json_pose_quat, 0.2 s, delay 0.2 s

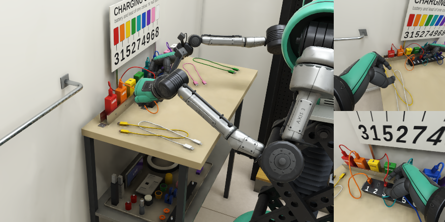R 610 -102 66, 0 62 -79, 100 0 0, 14, tips 15 26 125, 15 67 125, 6 43 74, -10 41 65, -22 39 60. L 476 199 167, 7 -65 -76, -100 -4 -6, 12, tips 15 -27 124, 16 -66 126, 6 -44 74, -10 -40 66, -21 -39 59. Base. Camera 17 1188 744, 33 -80 -50, -91 -40 4
{"right": {"position": [0.610, -0.102, 0.066], "rotation": [0.232, -0.670, -0.666, -0.232], "gripper": 0.014, "thumb": [0.015, 0.026, 0.125], "index": [0.015, 0.067, 0.125], "middle": [0.006, 0.043, 0.074], "ring": [-0.010, 0.041, 0.065], "little": [-0.022, 0.039, 0.060]}, "left": {"position": [0.476, 0.199, 0.167], "rotation": [0.220, 0.669, -0.658, 0.267], "gripper": 0.012, "thumb": [0.015, -0.027, 0.124], "index": [0.016, -0.066, 0.126], "middle": [0.006, -0.044, 0.074], "ring": [-0.010, -0.040, 0.066], "little": [-0.021, -0.039, 0.059]}, "base": [0.000, 0.000, 0.000]}

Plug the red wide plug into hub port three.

{"right": {"position": [0.610, -0.097, 0.056], "rotation": [0.232, -0.670, -0.666, -0.231], "index": [0.015, 0.068, 0.125], "ring": [-0.010, 0.040, 0.066]}, "left": {"gripper": 0.013, "index": [0.015, -0.066, 0.126], "ring": [-0.010, -0.040, 0.065], "little": [-0.021, -0.039, 0.060]}}
